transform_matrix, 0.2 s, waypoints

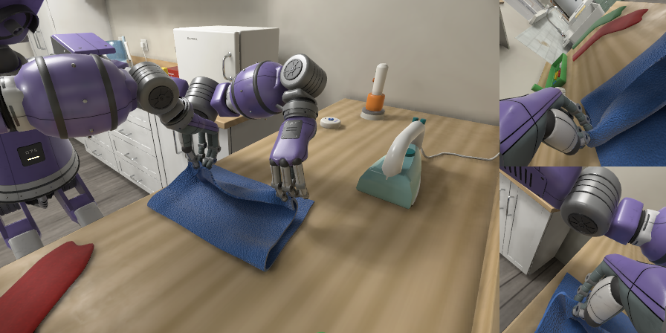R 445 235 66, -1 1 -100, -12 99 1, 0, tips 17 36 124, 22 52 125, 3 49 126, -12 46 122. L 679 263 68, 22 3 -97, -24 97 -2, 0, tips 17 -46 122, 26 -58 125, 6 -42 122, -12 -48 122. Camera 907 -120 371, -57 66 -49, 76 65 -1
right matrix: -0.992 -0.123 -0.012 0.445 -0.124 0.992 0.012 0.235 0.011 0.013 -1.000 0.066; gripper: 0.000; thumb: 0.017 0.036 0.124; index: 0.022 0.052 0.125; middle: 0.003 0.049 0.126; ring: -0.012 0.046 0.122
left matrix: -0.946 -0.236 0.221 0.679 -0.235 0.971 0.030 0.263 -0.222 -0.024 -0.975 0.068; gripper: 0.000; thumb: 0.017 -0.046 0.122; index: 0.026 -0.058 0.125; middle: 0.006 -0.042 0.122; ring: -0.012 -0.048 0.122

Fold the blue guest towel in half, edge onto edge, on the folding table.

right matrix: -0.991 -0.132 -0.011 0.442 -0.132 0.991 0.020 0.259 0.008 0.022 -1.000 0.043; thumb: 0.021 0.075 0.103; index: 0.019 0.031 0.114; middle: 0.005 0.036 0.119
left matrix: -0.950 -0.237 0.206 0.675 -0.233 0.972 0.040 0.288 -0.209 -0.010 -0.978 0.045; thumb: 0.021 -0.076 0.103; index: 0.020 -0.037 0.115; middle: 0.005 -0.038 0.119
